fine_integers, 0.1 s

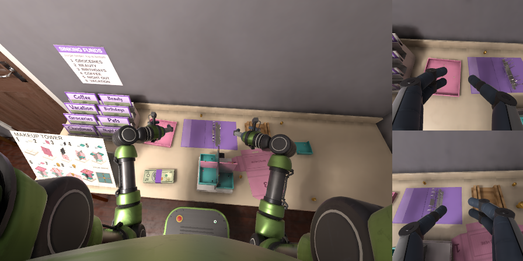R 521 -198 203, 70 6 -71, 9 -100 1, 39, tips 0 -29 146, 12 28 147, -12 28 147. L 520 199 201, 70 -6 -71, -8 -100 0, 39, tips 0 29 145, 12 -28 147, -12 -28 147. Base. Camera 99 5 906, 50 4 -87, 7 -100 0
52083,-19846,20269,-28765,-1280,-11884,3942,0,-2890,14554,1152,2766,14697,-1151,2760,14677,52046,19945,20132,28695,-1212,11875,3911,0,2867,14523,1152,-2753,14681,-1151,-2755,14679,0,0,0

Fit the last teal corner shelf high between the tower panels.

51978,-21402,20200,-28991,-353,-11806,3929,0,-2903,14552,1151,2783,14694,-1152,2795,14672,52037,19945,20062,28692,-1210,11876,3885,0,2822,14518,1151,-2679,14673,-1151,-2682,14671,3,-1,1
